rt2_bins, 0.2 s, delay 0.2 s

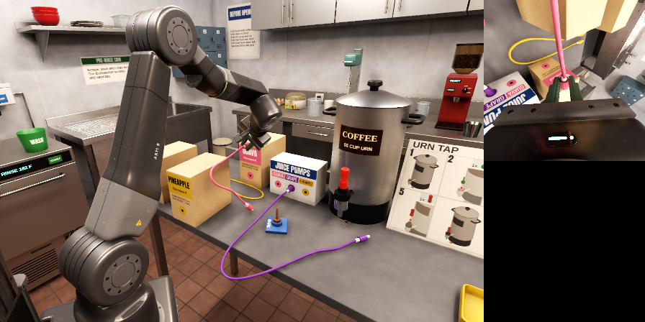R 501 431 1070, -4 73 -68, -49 58 65, 17. Camera 182 -461 1396, 29 88 -38, 94 -33 -4

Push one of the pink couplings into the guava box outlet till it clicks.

0 128 145 90 134 133 120 255
